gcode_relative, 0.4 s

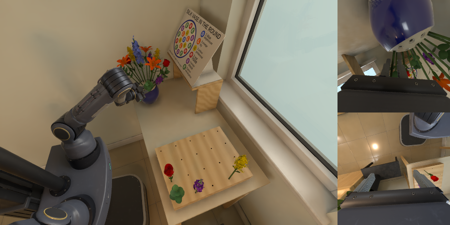R 283 -377 409, 0 0 -100, 0 100 0, 110. L 447 501 110, 78 55 -30, -33 77 54, 18. Base. Camera 458 -298 806, 8 63 -77, 98 -20 -6

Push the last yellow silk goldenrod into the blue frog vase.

T2 G91 G1 X-4.3 Y-1.8 Z0.0 A0.0 B0.0 C0.0 S20.5
